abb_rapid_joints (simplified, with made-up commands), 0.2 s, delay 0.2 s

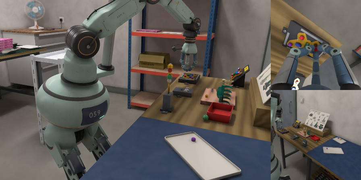R joints -72 46 73 -11 59 -32, 164 587 860, 0 0 -100, -34 94 0, 10, tips 0 -12 147, 11 6 147, -12 7 147. Torso joints 199. Base. Camera 773 -633 1172, -60 73 -32, 77 64 2
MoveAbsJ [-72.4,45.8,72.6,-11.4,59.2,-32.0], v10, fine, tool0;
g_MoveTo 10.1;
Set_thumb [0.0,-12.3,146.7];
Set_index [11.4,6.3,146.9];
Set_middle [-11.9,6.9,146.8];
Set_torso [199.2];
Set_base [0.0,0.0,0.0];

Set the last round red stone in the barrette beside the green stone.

MoveAbsJ [-71.9,46.9,73.5,-11.6,57.1,-32.0], v50, fine, tool0;
g_MoveTo 0.0;
Set_thumb [0.0,-11.4,146.7];
Set_index [8.8,4.8,145.5];
Set_middle [-10.0,5.9,145.3];
